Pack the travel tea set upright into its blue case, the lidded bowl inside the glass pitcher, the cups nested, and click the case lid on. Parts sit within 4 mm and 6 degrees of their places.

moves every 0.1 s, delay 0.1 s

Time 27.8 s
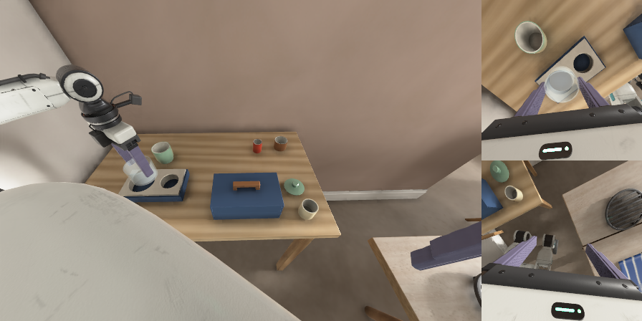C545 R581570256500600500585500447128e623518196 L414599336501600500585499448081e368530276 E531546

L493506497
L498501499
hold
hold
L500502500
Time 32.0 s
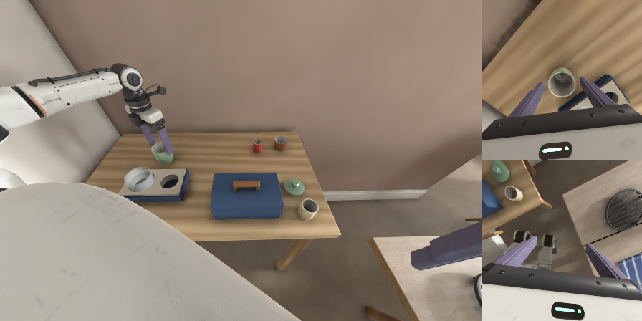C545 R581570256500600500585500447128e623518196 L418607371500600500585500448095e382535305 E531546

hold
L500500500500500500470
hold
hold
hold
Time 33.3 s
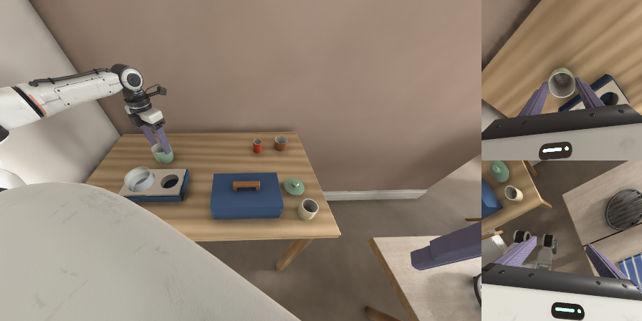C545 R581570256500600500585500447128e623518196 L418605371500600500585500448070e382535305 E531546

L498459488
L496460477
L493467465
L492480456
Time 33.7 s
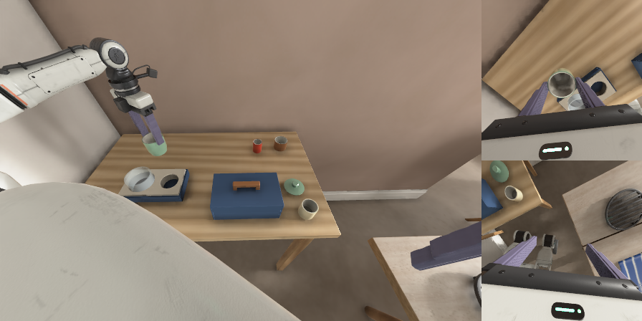C545 R581570256500600500585500447128e623518196 L417588363500600500585500448070e377532298 E531546

L491491452e481499463
L491500451e482502459
L492505454e486500460
L494509466e490500468
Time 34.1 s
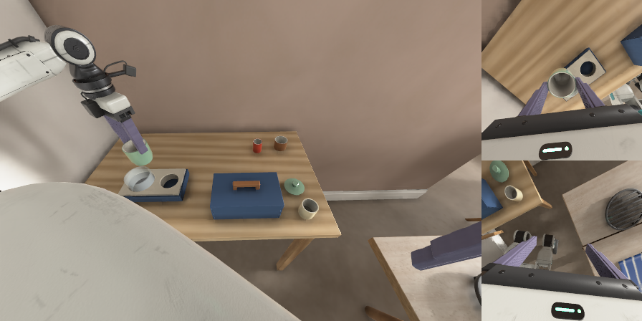C545 R581570256500600500585500447128e623518196 L413585343500600501585501448070e369532280 E531546

L497511479
L499508491
hold
hold
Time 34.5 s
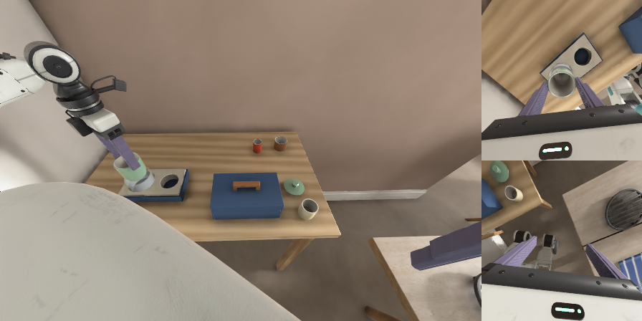C545 R581570256500600500585500447128e623518196 L412589335500600500585500448070e368532275 E531546

hold
L499502500
L499504500
L500508500
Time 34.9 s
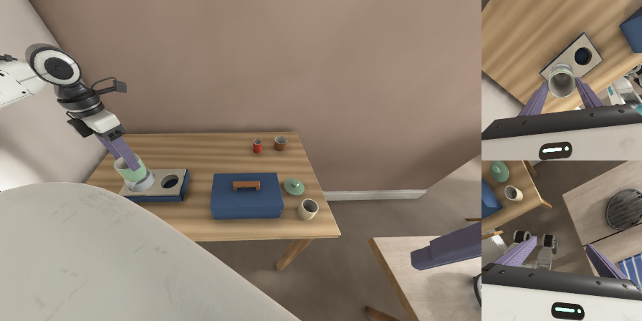C545 R581570256500600500585500447128e623518196 L411590335500600500585500448070e368532274 E531546

L500512500
L500514500
L500515500
L500515500
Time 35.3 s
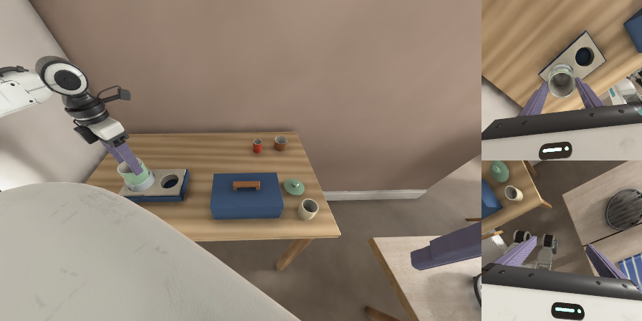C545 R581570256500600500585500447128e623518196 L412595335500600500585500448070e368532274 E531546

L500514500
L500514500
L500513500
L500509500
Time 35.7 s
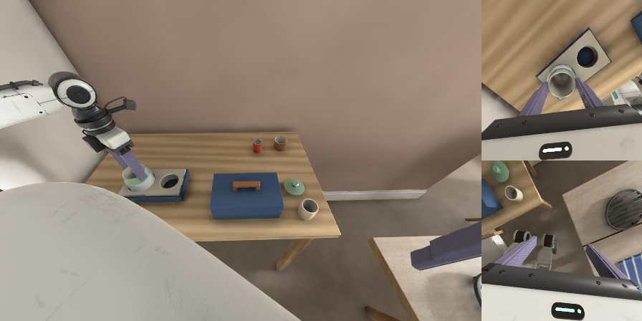C545 R581570256500600500585500447128e623518196 L411601335500600499585500448070e368531274 E531546

L500505500
hold
hold
L500500500500500500514
L500500500500500500513
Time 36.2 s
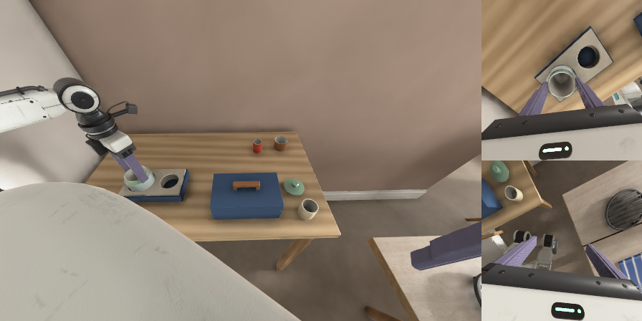C545 R581570256500600500585500447128e623518196 L412604335500600500585500448070e368531274 E531546

hold
hold
hold
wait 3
L501491500
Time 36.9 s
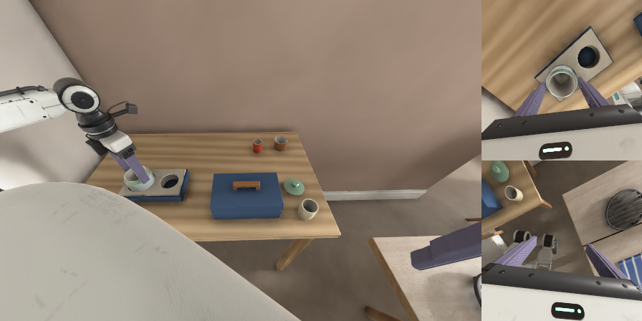C545 R581570256500600500585500447128e623518196 L411604335500600500585500448083e368531274 E531546

L504481500500500500461
L517476500e502505511
L533476500
L544483500
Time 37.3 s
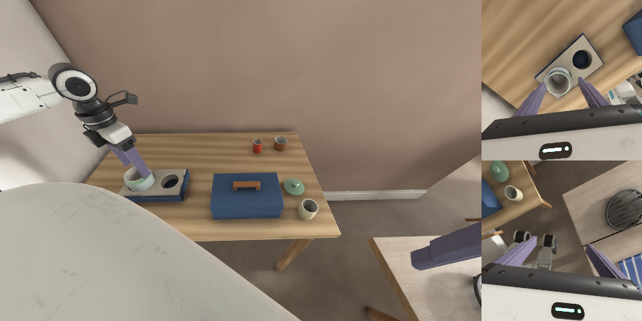C545 R581570256500600500585500447128e623518196 L419594335500600500585500448071e369532279 E531546

L551491500
L553495500
L553496500
L553497499
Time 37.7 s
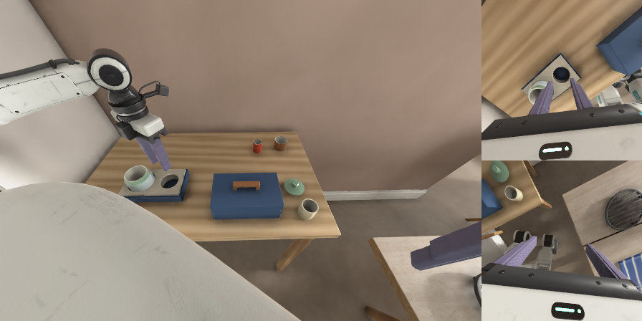C545 R581570256500600500585500447128e623518196 L442591335499600500585500448044e377533299 E531546

L553497499
L553497500
Re500500500 L553496500e540499540
L553496500
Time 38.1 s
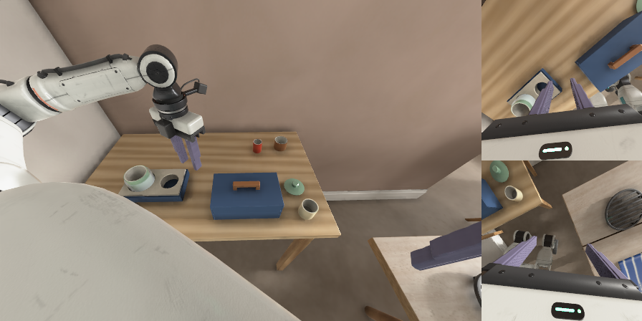C545 R581570256500600500585500447128e623518196 L466589334499600500585500448044e394534318 E531546

L553496500
L553497500
L552497500
L552496500
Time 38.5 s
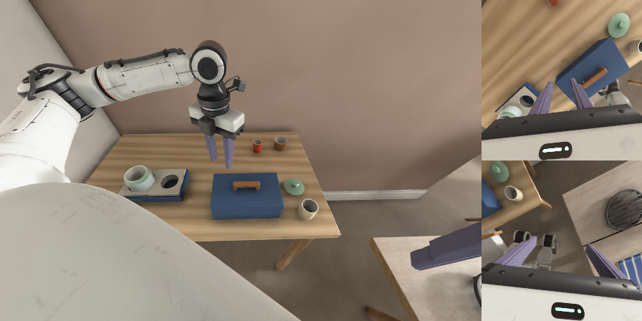C545 R581570256500600500585500447128e623518196 L486588334499600499585500448044e410534328 E531546

Re500501500 L553496500e550495515
L553497500e552495511
Re500498498 L553497500e551495507
L553497500
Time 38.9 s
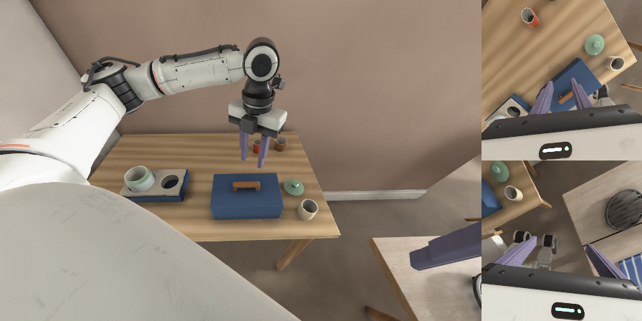C545 R581571256500600500585500447128e623518196 L513587334499600499585500448044e439532336 E531546

L552497500
L552500501
L550508501
L542523500
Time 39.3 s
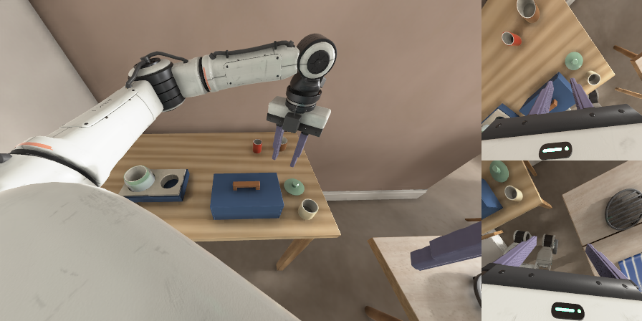C545 R581570256500600500585500447128e623518196 L533586334499600499585500448044e457531335 E531546

L532537501
L520545501e515518495
L511546501
L505538502
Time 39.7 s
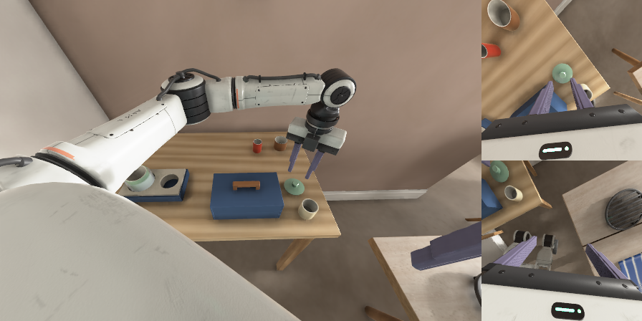C545 R581570256500600500585500447128e623517196 L546602334499600499585500448044e471536331 E531546

L502526501
L500513501
hold
L499500500
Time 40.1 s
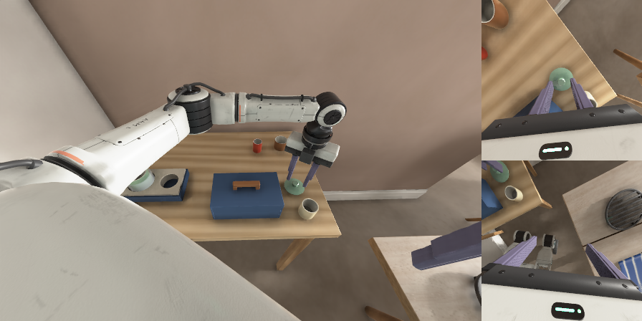C545 R581570256500600500585500447128e623518196 L547611334500600500585500448044e472542331 E531546

hold
L500501500
L500505501
L499510501
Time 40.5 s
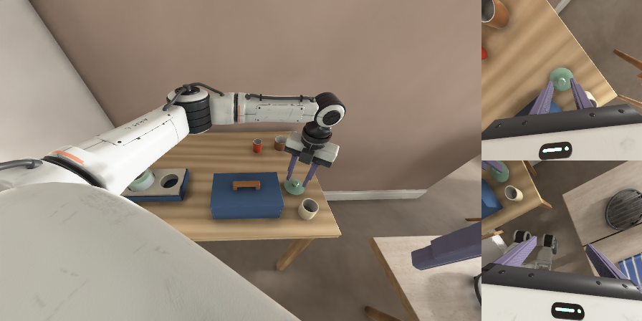C545 R581570256500600500585500447128e623518196 L546612334500600500585500448044e471543331 E531546

L499512500
L500511500
L501507500
L500502500
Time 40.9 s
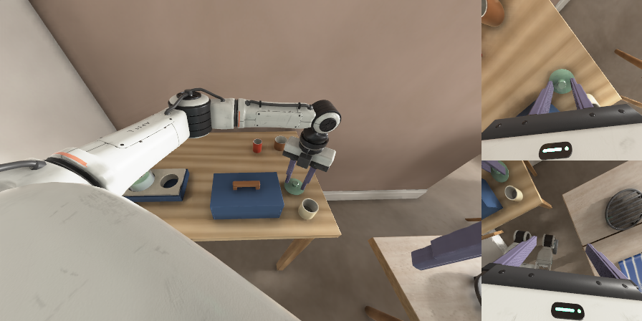C545 R581570256500600500585500447128e623518196 L546617334500600500585500448044e471545330 E531546

hold
L500500500500500500471
L500500500
hold
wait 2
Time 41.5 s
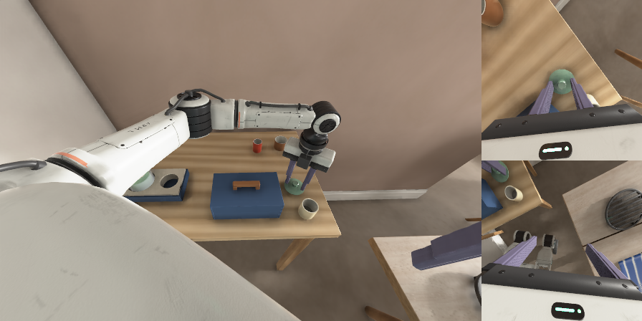C545 R581570256500600500585500447128e623518196 L546617334500600500585500448032e471545330 E531546

hold
hold
L500500500500500500493
hold
L500500500500500500504
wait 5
L500491500
L500480500
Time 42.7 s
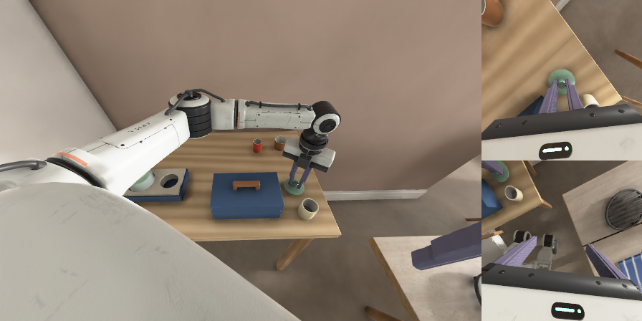C545 R581570256500600500585500447128e623518196 L546615334500600500585500448021e471544330 E531546

L499466500
L498456500e500477502
Re500500501 L496451500e498473502
L493450500e497474502
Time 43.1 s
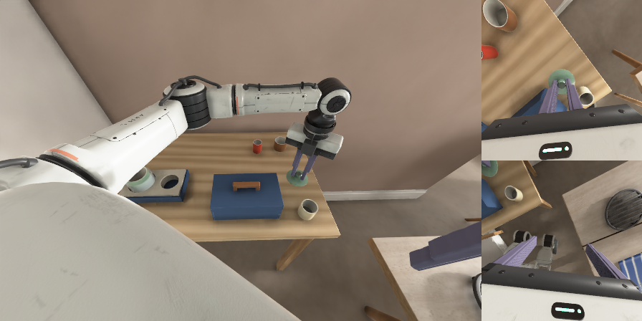C545 R581571257500600500585500447128e623518196 L545598334500600500585500448021e470536332 E531546

L484455500e487479504
L474462500
L461480500
L452496500
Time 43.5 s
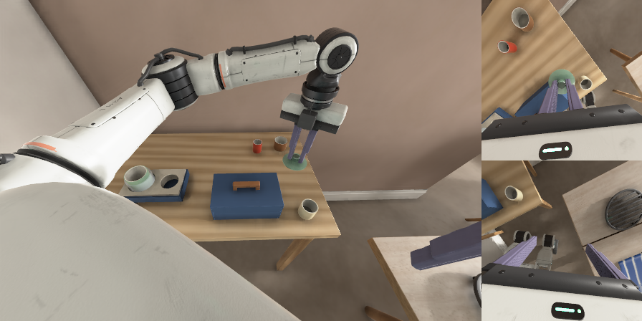C545 R581570256500600500585500448128e623518196 L537583334501600500585499448021e464529333 E531546

L447502500
L447503500
L447503500e451503499
L448503500e451502495
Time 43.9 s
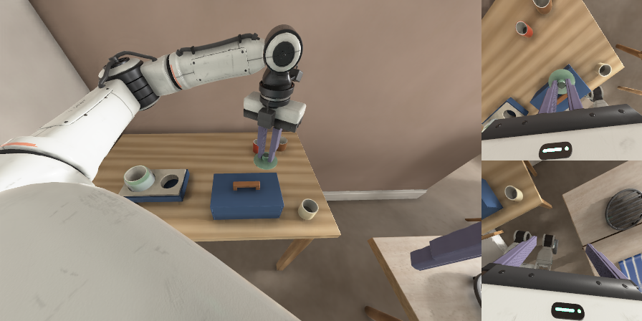C545 R581571256500600500585500447128e623518196 L511584335501600500585500448021e437532336 E531546

L448503500e449502491
L447503500e449504487
L447502500e450503483
L447503500e452502479
